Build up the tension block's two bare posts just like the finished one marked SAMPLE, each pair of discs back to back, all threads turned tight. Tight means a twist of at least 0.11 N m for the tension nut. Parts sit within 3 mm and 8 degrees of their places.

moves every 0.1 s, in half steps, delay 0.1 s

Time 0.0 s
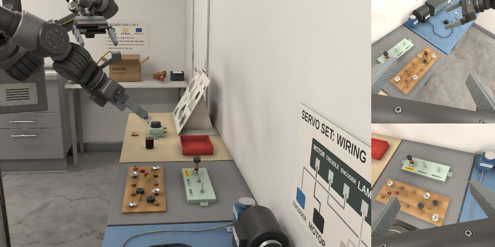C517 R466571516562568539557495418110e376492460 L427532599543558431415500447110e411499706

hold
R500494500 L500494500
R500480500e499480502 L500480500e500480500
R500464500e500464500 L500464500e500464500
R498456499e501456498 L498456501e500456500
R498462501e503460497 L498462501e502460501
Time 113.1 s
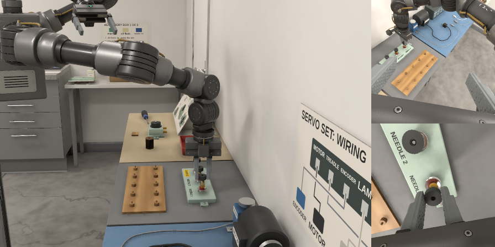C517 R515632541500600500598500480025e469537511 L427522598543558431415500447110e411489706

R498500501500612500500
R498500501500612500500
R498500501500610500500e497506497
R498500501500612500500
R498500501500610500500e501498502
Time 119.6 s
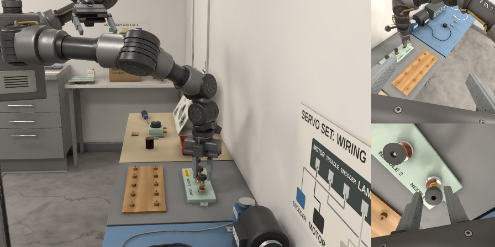C517 R515632541500600500599500484034e470530513 L427522599543558431415500447110e411489706

R500500500500394500500
R501500498500432500500
hold
hold
R499498502500500500486
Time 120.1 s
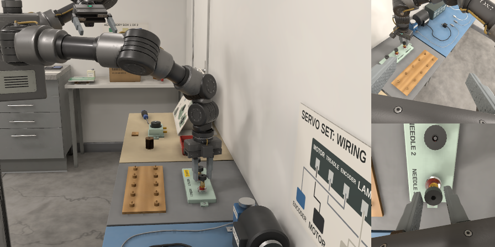C517 R515632541500600500594500533034e471529513 L427522599543558431415500447110e411489706

hold
R500500500
hold
R498500499500508500500
R498500499500546500500
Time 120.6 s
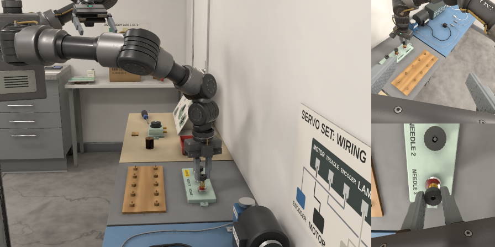C517 R515632541500600500595500532025e471529513 L427522599543558431415500447110e411489706

R498500499500586500500
R498500499500604500500
R498500499500608500500
R498500499500608500500
R498500499500608500500
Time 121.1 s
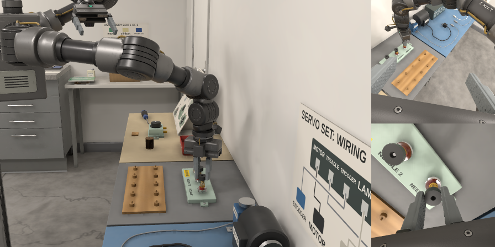C517 R515632541500600500584500445025e470534511 L427522599543558431415500447110e411489706

R498500499500608500500
R498500499500608500500
R498500499500608500500
R498500499500610500500
R498500499500610500500
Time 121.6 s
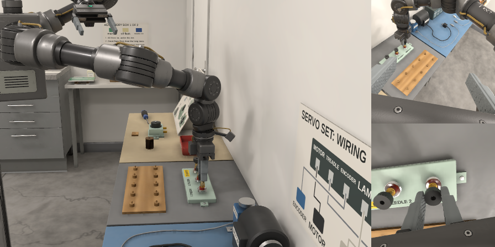C517 R515632541500600500499500400025e469540510 L427522599543558431415500447110e411489706

R498500499500608500500e500504500
R498500501500608500500
R498500501500608500500e500496500
R498500501500610500500
R498500501500610500500e498498499
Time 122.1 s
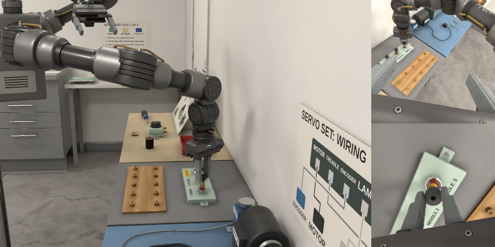C517 R515632541500600500415500447025e469541510 L427522599543558431415500447110e411489706

R498500501502608501500e502496501
R498500501502606501500e502496501
R498500501500608500500
R498500501500608500500e500500500
R498500501500610500500
